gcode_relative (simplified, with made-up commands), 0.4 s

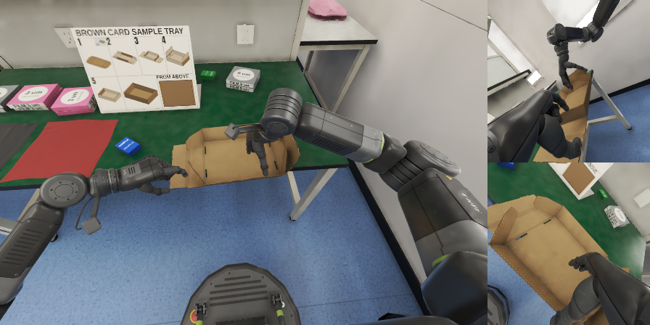R 470 -89 78, -26 -7 -96, 93 24 -27, 96, tips 15 -12 123, 21 104 125, 4 106 125, -12 107 122, -28 105 102. L 419 156 69, 20 -46 -86, -35 79 -50, 38, tips 16 -11 121, 15 -84 123, 6 -44 74, -10 -40 66, -21 -39 59. Base. Head -6 46. Camera 148 -7 530, 57 -7 -82, -10 -99 2

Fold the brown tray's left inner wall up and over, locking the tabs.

T1 G91 G1 X-0.2 Y-0.4 Z-11.3
T2 G91 G1 X-0.2 Y-1.2 Z-17.3 A-0.7 B-0.3 C0.0 S36.6
T2 M100 (thumb) -0.4 3.7 -12.1
T2 M100 (index) -0.4 -3.6 -12.9
T2 M100 (middle) -1.0 0.0 2.2
T2 M100 (ring) 0.0 0.0 2.2
T2 M100 (little) 0.0 1.0 2.0
